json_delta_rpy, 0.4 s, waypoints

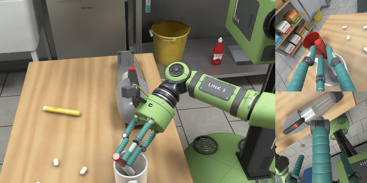R 469 48 308, 0 0 -100, 0 -100 0, 102. L 572 463 139, 65 65 -40, 71 -70 0, 26. Camera 597 895 678, -10 -77 -63, -99 13 -1

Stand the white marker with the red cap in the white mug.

{"right": {"position": {"x": 0.0, "y": -0.1, "z": -0.1}}, "left": {"position": {"x": -1.8, "y": -2.5, "z": -23.9}, "rotation": {"roll": -0.1, "pitch": 0.0, "yaw": 0.0}, "grip": 0.19}}
